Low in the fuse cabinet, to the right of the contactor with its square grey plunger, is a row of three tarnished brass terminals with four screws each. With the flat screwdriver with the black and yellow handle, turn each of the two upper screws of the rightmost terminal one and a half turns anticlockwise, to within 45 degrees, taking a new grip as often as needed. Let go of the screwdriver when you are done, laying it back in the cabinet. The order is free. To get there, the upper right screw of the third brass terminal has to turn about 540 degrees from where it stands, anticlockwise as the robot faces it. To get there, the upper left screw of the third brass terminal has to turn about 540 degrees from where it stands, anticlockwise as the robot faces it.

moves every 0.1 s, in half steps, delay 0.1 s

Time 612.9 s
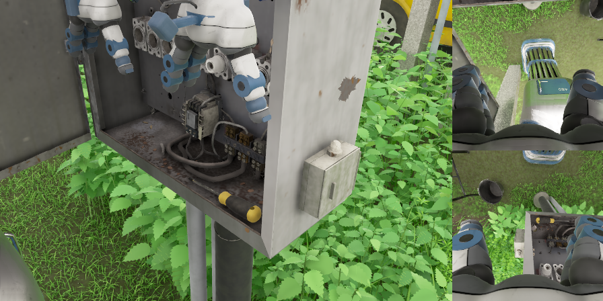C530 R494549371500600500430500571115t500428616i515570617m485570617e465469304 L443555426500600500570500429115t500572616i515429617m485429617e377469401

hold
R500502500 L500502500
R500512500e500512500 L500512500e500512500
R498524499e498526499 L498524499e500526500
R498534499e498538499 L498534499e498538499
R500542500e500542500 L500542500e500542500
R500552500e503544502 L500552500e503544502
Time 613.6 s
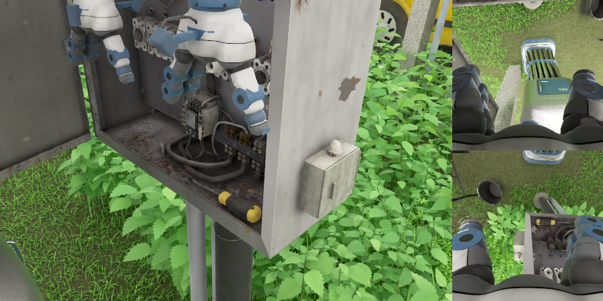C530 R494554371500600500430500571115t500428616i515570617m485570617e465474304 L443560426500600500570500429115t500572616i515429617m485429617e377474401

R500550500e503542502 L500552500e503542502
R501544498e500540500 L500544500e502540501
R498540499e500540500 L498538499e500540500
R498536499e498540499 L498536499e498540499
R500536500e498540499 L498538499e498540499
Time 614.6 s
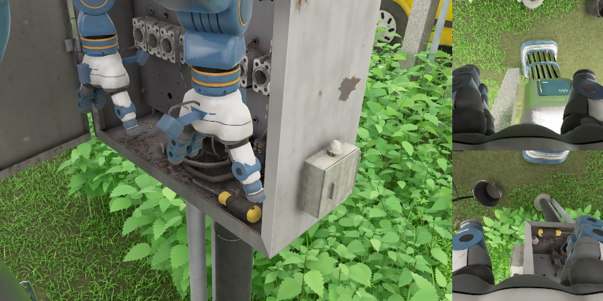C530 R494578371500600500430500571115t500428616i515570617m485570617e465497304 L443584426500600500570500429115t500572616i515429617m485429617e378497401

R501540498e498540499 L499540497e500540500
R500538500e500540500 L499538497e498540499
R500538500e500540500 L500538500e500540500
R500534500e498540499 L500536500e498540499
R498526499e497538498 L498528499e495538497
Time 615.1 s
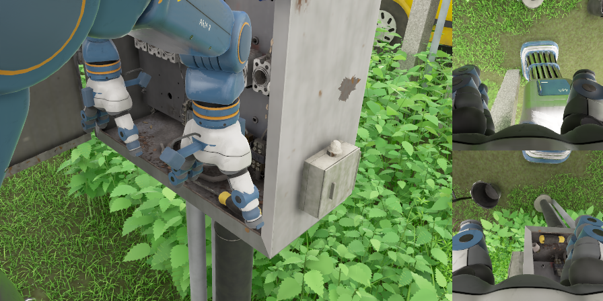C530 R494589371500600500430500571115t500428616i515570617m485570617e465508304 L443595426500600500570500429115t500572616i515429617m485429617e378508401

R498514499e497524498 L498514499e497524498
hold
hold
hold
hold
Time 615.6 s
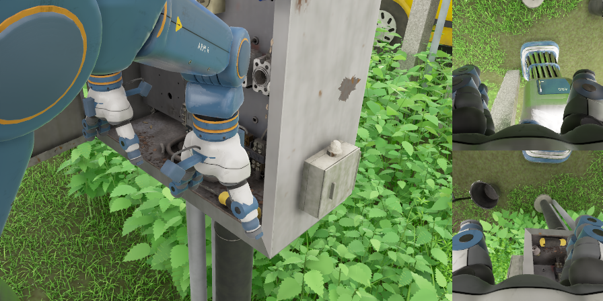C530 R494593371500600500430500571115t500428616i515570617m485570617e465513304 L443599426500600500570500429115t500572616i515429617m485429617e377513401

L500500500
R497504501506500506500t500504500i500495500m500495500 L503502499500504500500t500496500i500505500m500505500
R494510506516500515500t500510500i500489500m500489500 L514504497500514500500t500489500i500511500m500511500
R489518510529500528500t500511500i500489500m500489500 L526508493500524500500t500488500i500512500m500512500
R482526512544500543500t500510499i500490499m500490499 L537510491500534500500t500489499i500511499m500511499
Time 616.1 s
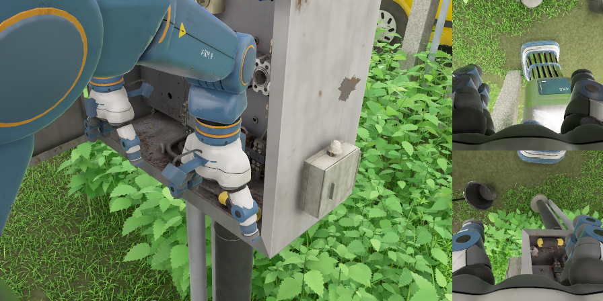C530 R493594371495600506430492571111t500432617i515565618m485565618e465513302 L445599426500600500567500425111t500568617i515434618m485434618e378514401

R480530516552500553500t500510499i500490499m500490499 L544512491500542500500t500490499i500510499m500510499
R481530519553502554500t500511500i500489500m500489500 L547514490500544500500t500489500i500511500m500511500
R481532521555502555500t500512500i500488500m500488500 L549516491500544500500t500488500i500512500m500512500
R483532522556500553500t500512500i500488500m500488500 L549514491501544498500t500488500i500512500m500512500
R485532524556500553500t500511500i500488500m500488500 L548514493501544498500t500488500i500512500m500512500
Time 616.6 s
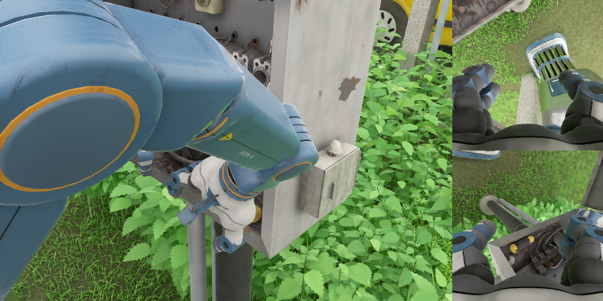C530 R488602376453575547449433554079t500448616i515550618m485550618e475520297 L457603424500600500534500406078t500551616i515451617m485451617e388518404

R485532524555502555500t500505500i500496500m500496500 L549514494500544500500t500488500i500512500m500512500
R485534526555502555500t500506499i500495499m500495499 L551514495500544500500t500491500
R489534528555500555500t500502500i500498500m500498500 L553514496500544500500t500494499i500505499m500505499
R490532530555500555500t500502500 L553514496500544500500t500498500i500502500m500502500
R491532532555500555500t500511498i500491499m500491499 L553514499498544499500t500498500i500501500m500501500
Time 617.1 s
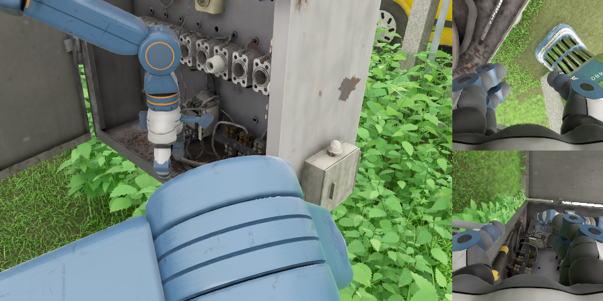C530 R484611383430511571493401509059t500459616i515540617m485540617e501549295 L471607422500600500492500400050t500537616i515464617m485464617e400525407

R492534535553500554500t500502500i500498500m500498500 L555514500498544499500t500490497i500508498m500508498
R492534538553500554500t500505499i500496499m500496499 L557514501500544500500t500498500i500501500m500501500
R492534538553500554500t500498500i500501500m500501500 L558512502501544498500t500497500i500503500m500503500
R493534541553500554500 L560512503501544498500t500492497i500507498m500507498
R494530539550500551500t500498501 L556512503500542500500t500500501i500500501m500500501
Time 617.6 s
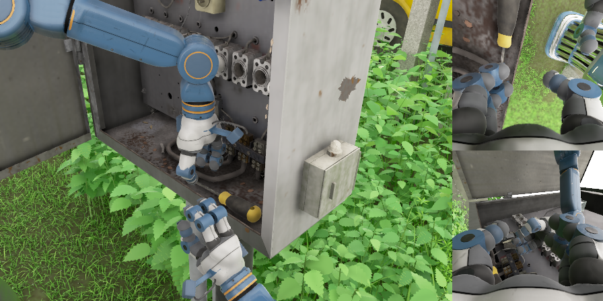C530 R483620393443442558542419460049t500464615i515536617m485536617e509599305 L486610422500600500451500413041t500532615i515468617m485468617e413536409

R494526534544500545500 L548512503500536500500t500503501i500499501m500499501
R496522528537500536500 L539510502501528498500
R496518524528500527500 L531506501501522498500
R497510515519500519500 L521504501500516500500
R498504506508500510500
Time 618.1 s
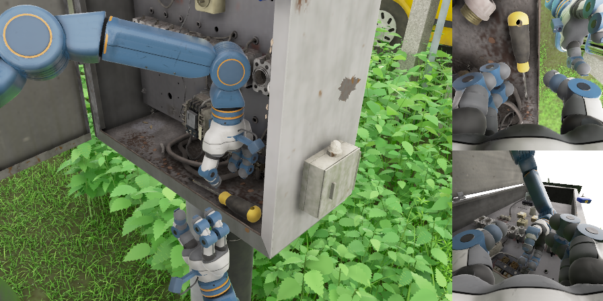C530 R482628402472408528566461436052t500462616i515536617m485536617e494631325 L499613423500600500427500432041t500533616i515469617m485469617e424547408

hold
hold
hold
L501528513500496500500
L502554523500492500500
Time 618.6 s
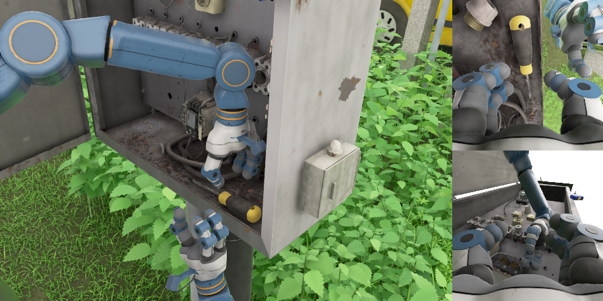C530 R482628402476406524567466434052t500462616i515536617m485536617e492633327 L500614423500600500425500434042t500533616i515469618m485469618e425549408

L500558522500492500500
L499548513
L498534503
L500520500
L500508500
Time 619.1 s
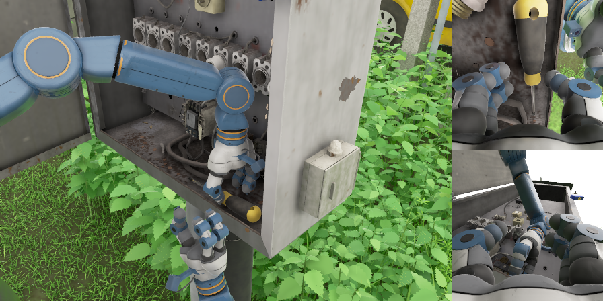C530 R482628402476406524567466435052t500462616i515536617m485536617e492633327 L500627427500600500428500431042t500533616i515469618m485469618e427555410

hold
L498500499
hold
L500500500t500497500i500503500m500503500
L503504502t500495500i500505500m500505500
L507506507i500505500m500505500
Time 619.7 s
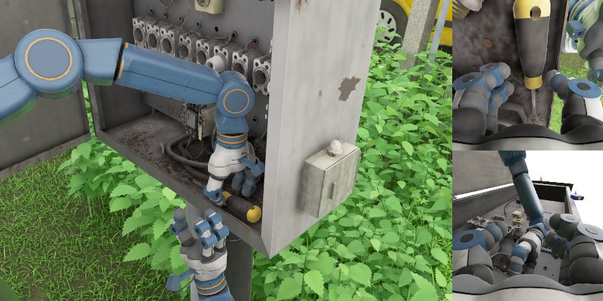C530 R482628402476406524567466435052t500462616i515536617m485536617e492633327 L500628428500600500428500431041t500533616i515469618m485469618e427555410

L509506508t500495500i500506500m500506500
L509504508t500501500i500506500m500506500
Lt500501500i500506500m500506500
L502504504i500506500m500506500
L499506502i500506500m500506500
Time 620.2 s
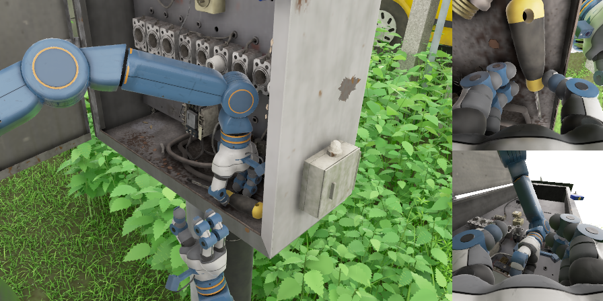C530 R482628402476406524567466435052t500462616i515536617m485536617e492633327 L502629429500600500428500431031t500530616i515477618m485477618e429559410

L497508498i500506500m500506500
L497508498i500506499m500506499
L497506498i500506499m500506499
Li500501499m500507502
Lm500507503
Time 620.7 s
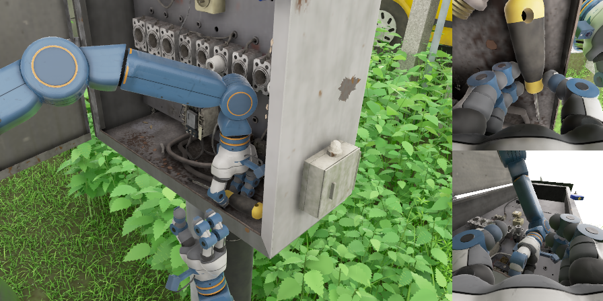C530 R482628402476406524567466435052t500462616i515536617m485536617e492633327 L502630429500600500428500431024t500530616i515482618m485485618e429558410

Lm500508501
L498504499t500496499i500505498m500508497
Lt500487495i500512494m500513490
L498506499t500479489i500518489m500518484
Lt500477487i500519488m500520483
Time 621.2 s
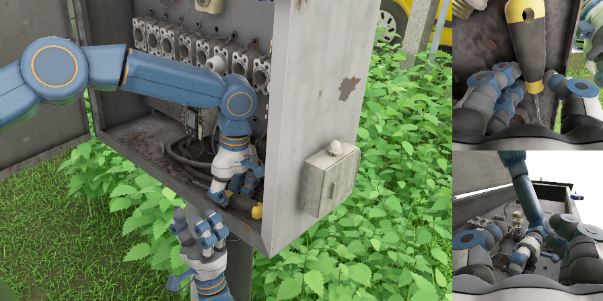C530 R482628402476406524567466435052t500462616i515536617m485536617e492633327 L502630429500600500428500431021t500530616i515484617m485488620e429558410

Li500518489
hold
Lt500479489i499517489
L498500499m500522484
L498492499e496498502
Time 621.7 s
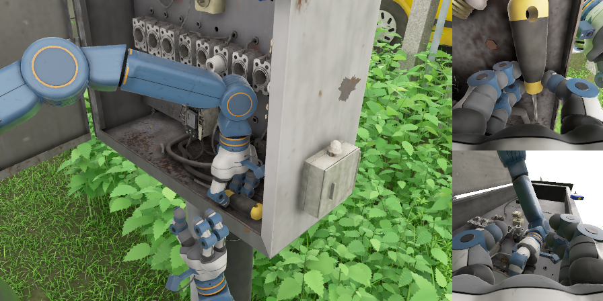C530 R482628402476406524567466435052t500462616i515536617m485536617e492633327 L502630429500600500428500431020t500528615i516484617m485487619e429558410

L498480499e493494503
L495464497
L493450493501502498500
L485436486500512496500
L474430478500526496500
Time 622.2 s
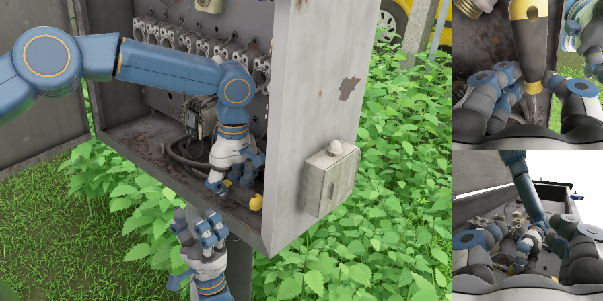C530 R482628402476406524567466435052t500462616i515536617m485536617e492633327 L501624428501600500427500431020t500528615i516484617m485487619e427555411

L461434468500548488500
L456444462501568484500
L455458463501584479500
L460474467501592477500e422468535
L469486475501596477500
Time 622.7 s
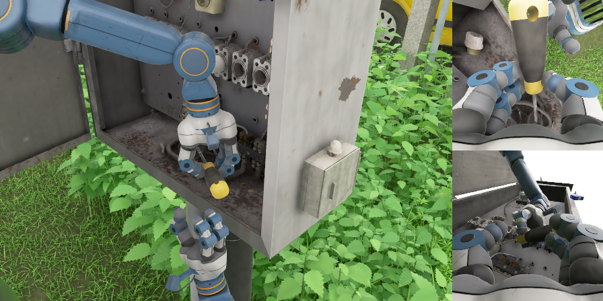C530 R482628402476406524567466435052t500462616i515536617m485536617e492633327 L490607419515599497402514485020t500528615i516484617m485487619e409536414

L479494484501594477500
L491498492500586478500
L497500498499576483500
L500500500500556486500
L500500500499538490500i498517490m500522483
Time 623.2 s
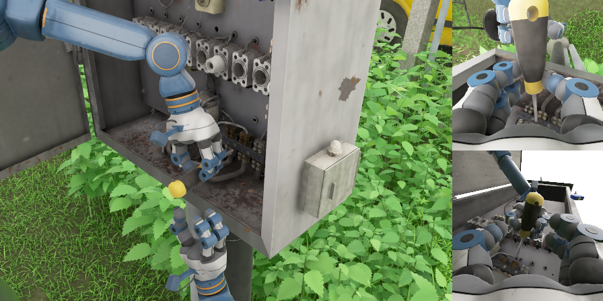C530 R482628402476406525567466435052t500462616i515536617m485536617e492633327 L486606416525595480425532558020t500528615i516484617m485487619e397539424

L500500500500520496500
hold
hold
hold
R492476505 L499500497500502500500
R486450510502500501500 L500500496501506498500
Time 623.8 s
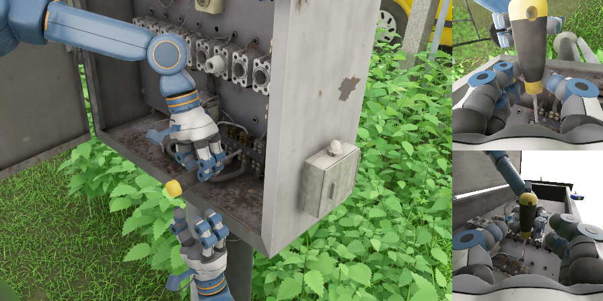C530 R482628402476406524567466435052t500462616i515536617m485536617e492633327 L486606416526594477434534567020t500529615i516484617m485487619e396541427

R481428514e524460499 L500498496501508498500
R478416519502500501500e525454502 L499500497503506499500
R481418519502500501500e521460504
R483430515502500501500
R487446513
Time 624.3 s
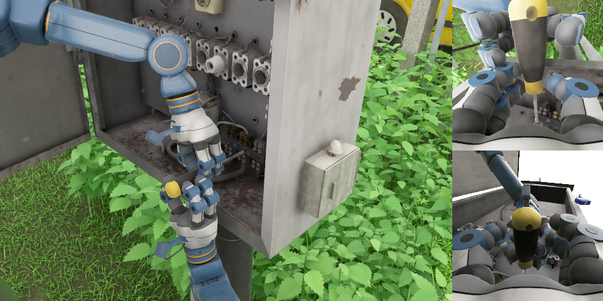C530 R477610407477405523568468434052t500462616i515536617m486537617e498623327 L487607416525594477438534571020t500529615i516484617m485487619e397541427

R492462509
R494476506m498500501
R498486503m497500501
Rm496499501
hold
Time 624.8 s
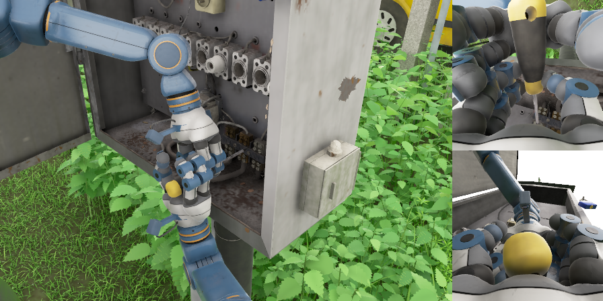C530 R475601409478405523568468434053t500462616i515536617m487537617e499619327 L487607416525594477438534570020t500529615i515484617m485487619e397542427

hold
Rt500503501i500499501m498499500
Rt500514502i499496503m498496503 L498500496501502498500
Rt500529500i498493505m498492505
Rt500541493i497490506m498488506
Rt500538487i498490504
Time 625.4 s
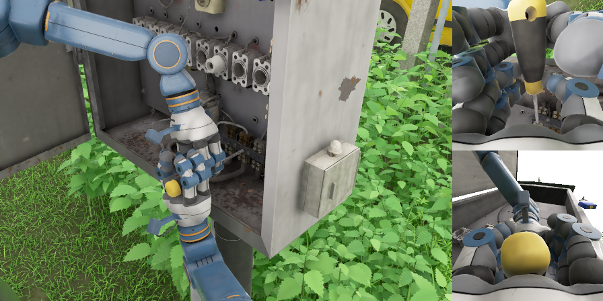C530 R475600409478405523568468433034t500478619i514534621m487536622e499619327 L486606416526594476438535571020t500529615i515484617m485487619e396542427

hold
R499500502t500515491i499495500m497492500
Rt500505497i500492498m497492499
Rt500500499i502463476m497462479
Rt500493502i503457435m497452437
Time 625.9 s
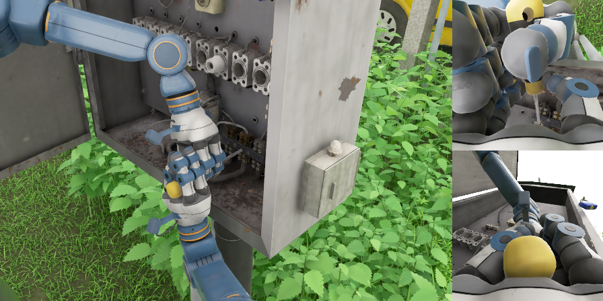C530 R475600409478405523568468433004t500498615i512523623m488527625e500619327 L487607416526594477438535571020t500529615i514484618m484488619e396542427

Rt500485504i502482416m497479411
Ri498503424m500503418
Ri497520450
Ri497521457m502524450 Li501517489
Ri498524456m501528449
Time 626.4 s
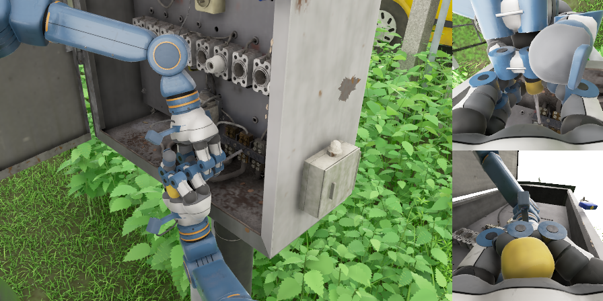C530 R475600409477405523567468433000t500484619i517485575m484486580e500619327 L487607416526594477438534571020t500529615i514484617m484488618e396542427

Rt500499500i498528456m501532449
Rt500499500i498532455m501535450 Lt500488495i501509495m501511493
Rt500499500i498535456m501538450 Lt500499500i500501500m500500501
Rt500499500i498536455m501540449 Lt500501500i500499500m500499499
Rt500499500i498538454 Lt500501500i500498500m500498499
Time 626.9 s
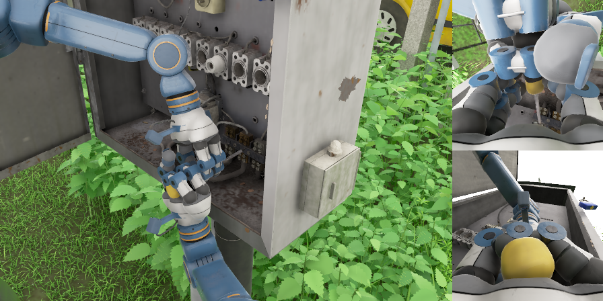C530 R475600409478405523567468433000t500482619i516485574m484485580e500619327 L487607416526594477438534571023t500531616i514484618m484487619e396542427

Rt500499500 Lt500501499i501497499m500497498
Rt500499500 Lt500502499i501496500m500496499
Rt500499500 L499500497t500509500i502485500m501487500
Rt500499500m500540449 Lt500515500i503475499m501479500
Lt500518500i503468497m501476500
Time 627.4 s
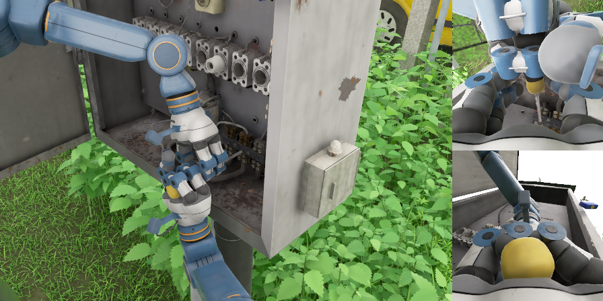C530 R475600409478405523568468434000t500481619i516485574m484485580e500619327 L487607416526594477438534571034t500536615i513478617m484481617e396542427

Lt500513500i504470496m500479500
Lt500506500i504477496m500486500
Lt500500501i501495501
Lt500497500i499505503
L498498499t500496500i499509503
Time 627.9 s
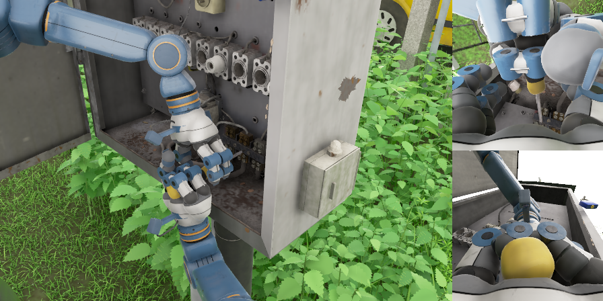C530 R475600409478405523568468434000t500480619i516485574m484485580e500619327 L487607415526594477439534571074t500550616i516448615m485458618e396542427

L497488501t500496500
L492474505
L489460510
L484444514
Rm499540449 L481450521497502501500e478494505
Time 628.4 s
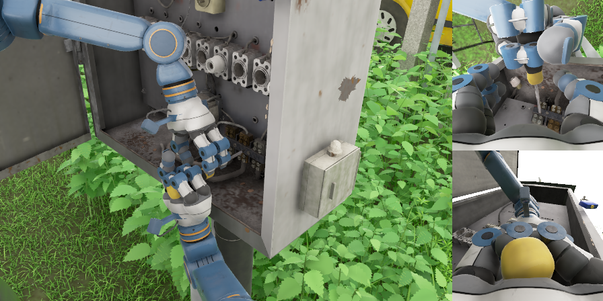C530 R475600409478405523568468434000t500480619i516485574m484485580e500619327 L485600417526594477439534571067t500546616i516456617m485457617e395540426

L474474533492506497500
L471494545489510495500
L468496549486512496500
L474496540486510496500
L483498527491506496500
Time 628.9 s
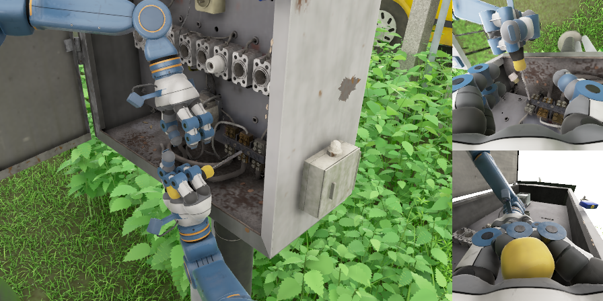C530 R475600409478405523568468434000t500480619i516485574m484485580e499619327 L478595426526591468444541572066t500545616i516456617m485457617e388542431

L490498515
L495498504
hold
hold
hold
R491502513485506486500
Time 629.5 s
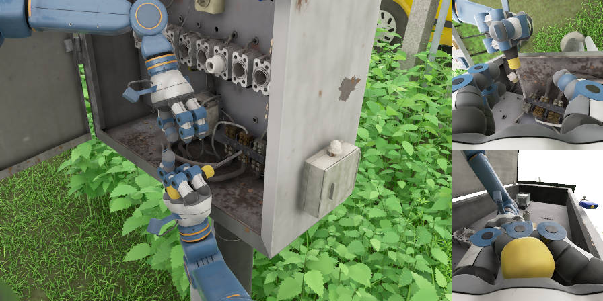C530 R475600409478405523568468434000t500480619i516485574m484485580e499619327 L476595430527589464447545572066t500545616i516456617m485457617e386544433

R484506525468512468500
R486512525457508453500
R494516520446502444500
R499522516439500439500
R501524513440500442500e517352470 Le500500500
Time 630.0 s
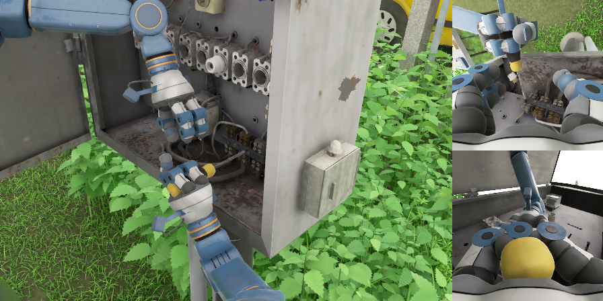C530 R473603414452428551548430447000t500480619i516485574m484485580e507603320 L476595430527589464447545572066t500545616i516456617m485457617e386544433

R502522508447500449500
R504518505457500456500
R505514503467500467500m498540449
R504510500476500475500
R502506501487500487500
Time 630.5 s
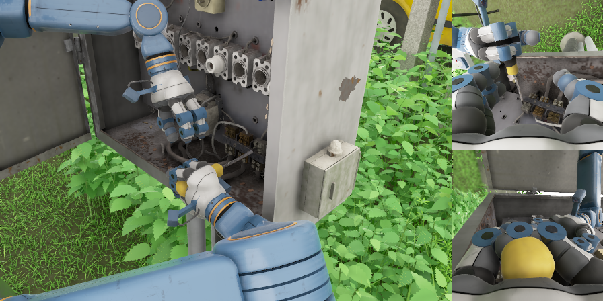C530 R474609417432484572509401486000t500480619i516485574m484485580e507571316 L476595430527589464447545572066t500545616i516456617m485457617e386544433

R500500500
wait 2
Ri499538454
hold
R497498501
Ri499538454
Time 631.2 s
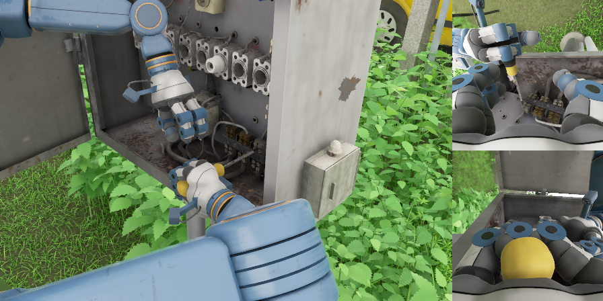C530 R474609417432492572504400492000t500480619i516485574m484485580e506567316 L476595430527589464447545572066t500545616i516456617m485457617e386544433

hold
R498498499
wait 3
R504500505499502497500
R506500509500504496500
R506500509
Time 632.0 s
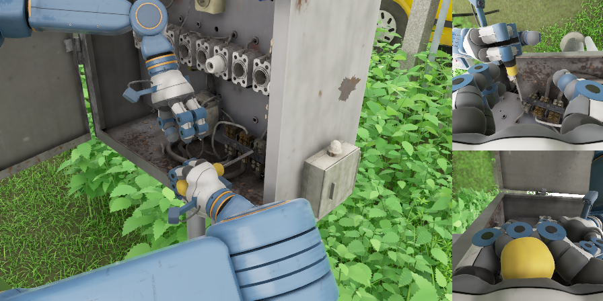C530 R474609417432492573503400492000t500480619i516485574m484485580e506567316 L476595430527589464447545572066t500545616i516456617m485457617e386544433

R506500506
hold
R505498503
R505498503500500500500
R505500503
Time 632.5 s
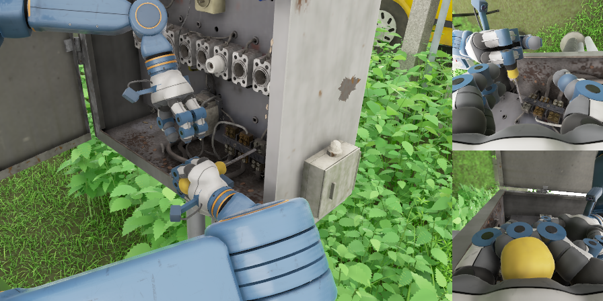C530 R475609418433492574502400492000t500480619i516485574m484485580e506567316 L475594430527589464447545572066t500545616i516456617m485457617e386544433

hold
hold
R503498499i498538454
R499498497
R497500498
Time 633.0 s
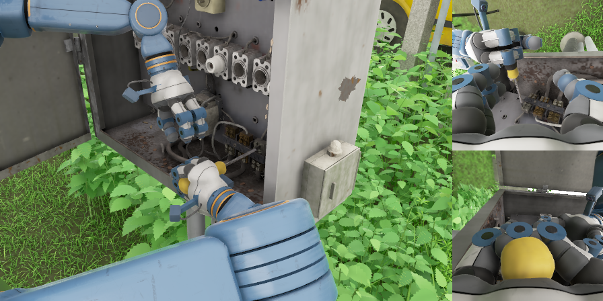C530 R475609418433492574502400492000t500480619i517485574m484485580e506567316 L476594430527589464447545572066t500545616i516456617m485457617e386544433

R496500500i498538454m498540449
R496500502
hold
R501498498
R503498495
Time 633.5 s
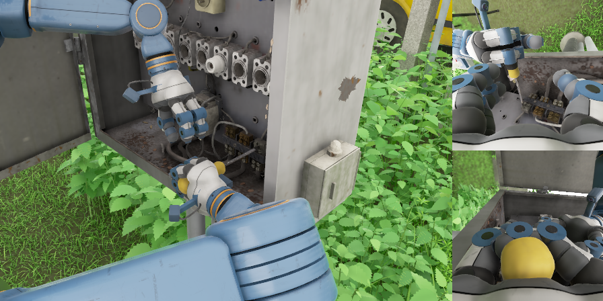C530 R475610419433492574502400492000t500480619i517485574m484485580e506568317 L476595430527589464447545572066t500545616i516456617m485457617e386544433

R500498500
R497500505
R499500502
R505498496
hold
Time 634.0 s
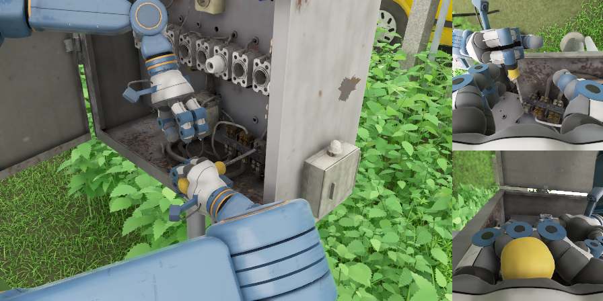C530 R475610419433492574502400492000t500480619i516485574m484485580e506568316 L476595430527589464447545572066t500545616i516456617m485457617e386544433

R499498502
R500500504
R502500504i499538454
hold
hold
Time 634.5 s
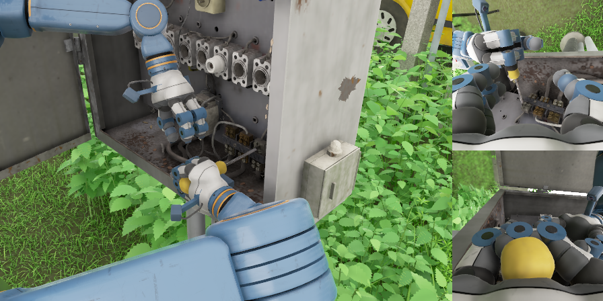C530 R475610419433492574502400492000t500480619i516485574m484485580e506568317 L476594430527589464447545572066t500545616i516456617m485457617e386544433

R502504501492500490500i499538454 L476498515508512503500
R502510501481500481500 L452496531516522505500
R502512501476500475500 L443494537519524508500
R502514501472500473500 L443496537519524508500
R503516499471500472500 L445494533519526508500
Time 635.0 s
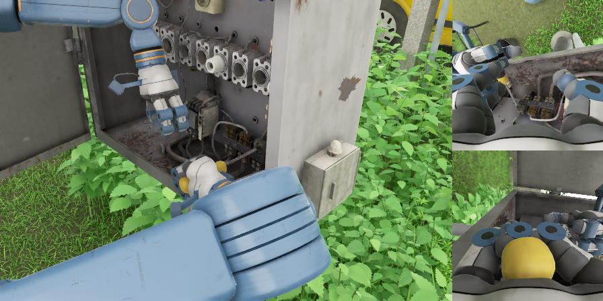C530 R475611419433510574489401505000t500480619i516485575m484485580e504560318 L466594437518594471457534583066t500545616i516456617m485457617e382541432

R503518499467500469500 L444494535522526507500
R504518498467500467500 L443496537522524507500
R505518496467500467500 L443496537519524508500
R505518496464500467500 L444494535519524508500
R508516495464500467500 L444494535519524508500e468486491
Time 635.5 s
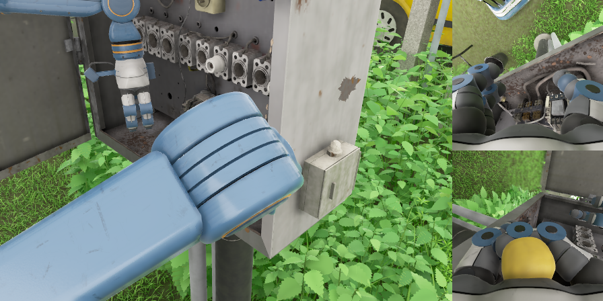C530 R476616418440543567467410527000t500480619i516485574m485485580e497546321 L450592446507599486477515596066t500545616i516456617m485457617e374536430

R509514494465500466500m499540449 L442494534519526508500e468486491
R509514494465500466500 L448496533519524508500e469484489
R510514492462500463500 L468496520511514505500
R512514489458500461500 L491500506503504502500
R515514488456500457500 L499500502
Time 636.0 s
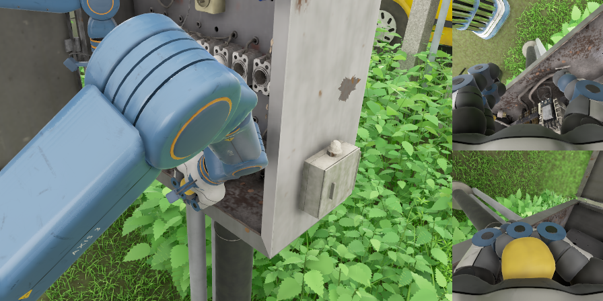C530 R478619416456574550445433550000t500480619i516485574m484485580e484533329 L438591453500600500495500600066t500545616i516456617m485457617e366532427

R516512486456500457500 L500500500
R516508486458502458500
R516506486458500458500i498538454e414482563
R517504485458500458500e414492563
R517502485458500458500m499540449e419500562
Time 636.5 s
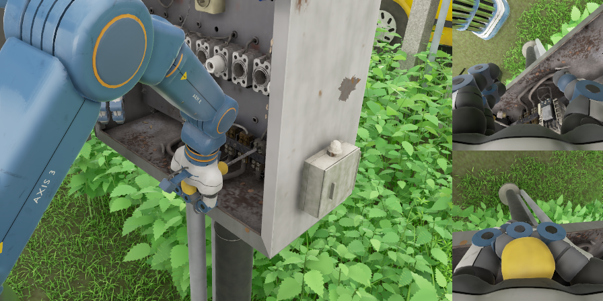C530 R482622412487597519429477566000t500480619i516485574m484485580e465525343 L438591453500600500495500600066t500545616i516456617m485457617e366532427

R517500485460500459500e423510560
R517496485460500459500
R517494485460500459500i498538454
R516492486461500461500
R514492490467500467500
